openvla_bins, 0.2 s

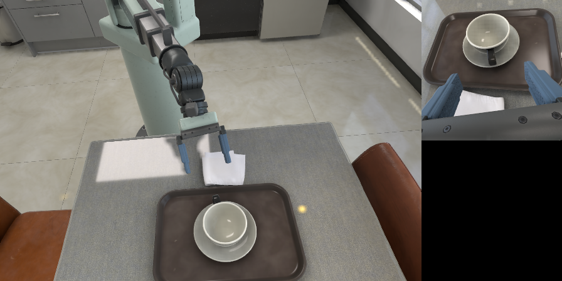R -8 58 726, 24 97 -1, -96 23 -15, 94. Camera 706, -4 -65 -76

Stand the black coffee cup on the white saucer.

125 113 126 128 128 128 254
